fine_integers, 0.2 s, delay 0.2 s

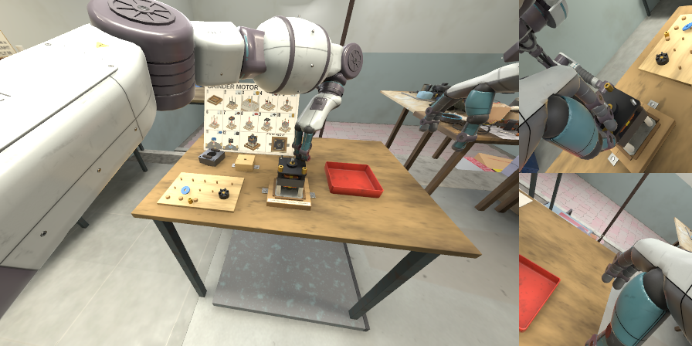R 726 -450 219, -1 0 -100, 100 -5 -1, 90, tips 22 3 153, 34 113 155, 9 113 154. L 730 -98 140, -1 -2 -100, 87 -49 0, 0, tips 22 -49 153, 34 -69 155, 8 -65 153. Base. Head 4 38. Camera 264 6 419, 79 6 -61, 7 -100 0
72619,-44955,21911,-22753,-21585,129,8976,2159,288,15326,3389,11316,15473,942,11293,15433,72965,-9764,14021,27018,15861,-275,0,2237,-4854,15335,3363,-6945,15493,803,-6453,15345,0,0,0,745,6607

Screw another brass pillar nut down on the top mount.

72657,-44896,21944,-22750,-21593,111,9021,2165,252,15323,3385,11354,15470,938,11314,15435,72897,-9850,14021,29653,10148,43,29,2246,-5887,15028,3251,-6525,15356,904,-6365,15254,0,-8,-2,739,6608
